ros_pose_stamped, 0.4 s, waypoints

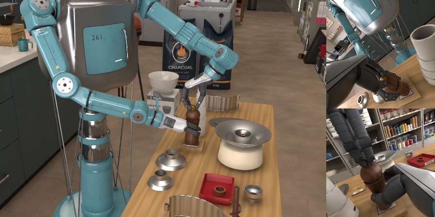R 492 134 862, 2 87 -49, 100 -1 2, 38, tips 16 21 124, 21 72 125, 5 74 125. L 492 135 956, 1 -1 -100, 74 67 0, 10, tips 15 -34 124, 24 -60 125, 6 -59 125. Base. Camera 1386 -862 1490, -67 63 -38, 68 73 2
right_pose: {position: {x: 0.4923, y: 0.1342, z: 0.8616}, orientation: {x: -0.612, y: -0.610, z: -0.365, w: 0.348}}
right_gripper: {position: 0.0376}
right_thumb: {thumb_x: 0.0156, thumb_y: 0.0205, thumb_z: 0.1240}
right_index: {index_x: 0.0212, index_y: 0.0722, index_z: 0.1254}
right_middle: {middle_x: 0.0045, middle_y: 0.0740, middle_z: 0.1251}
left_pose: {position: {x: 0.4923, y: 0.1352, z: 0.9563}, orientation: {x: 0.406, y: 0.914, z: -0.002, w: 0.004}}
left_gripper: {position: 0.0100}
left_thumb: {thumb_x: 0.0153, thumb_y: -0.0344, thumb_z: 0.1241}
left_index: {index_x: 0.0240, index_y: -0.0595, index_z: 0.1247}
left_middle: {middle_x: 0.0061, middle_y: -0.0593, middle_z: 0.1247}
base: {forward: 0.0000, left: 0.0000, turn_left: 0.000}

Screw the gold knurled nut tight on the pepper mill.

right_pose: {position: {x: 0.4923, y: 0.1340, z: 0.8615}, orientation: {x: -0.612, y: -0.610, z: -0.365, w: 0.348}}
right_gripper: {position: 0.0228}
right_thumb: {thumb_x: 0.0170, thumb_y: 0.0404, thumb_z: 0.1191}
right_index: {index_x: 0.0207, index_y: 0.0610, index_z: 0.1230}
right_middle: {middle_x: 0.0049, middle_y: 0.0654, middle_z: 0.1226}
left_pose: {position: {x: 0.4922, y: 0.1345, z: 0.9567}, orientation: {x: 0.394, y: 0.919, z: -0.001, w: 0.004}}
left_gripper: {position: 0.0102}
left_thumb: {thumb_x: 0.0156, thumb_y: -0.0333, thumb_z: 0.1243}
left_index: {index_x: 0.0240, index_y: -0.0604, index_z: 0.1246}
left_middle: {middle_x: 0.0063, middle_y: -0.0602, middle_z: 0.1246}
base: {forward: 0.0002, left: -0.0002, turn_left: 0.000}
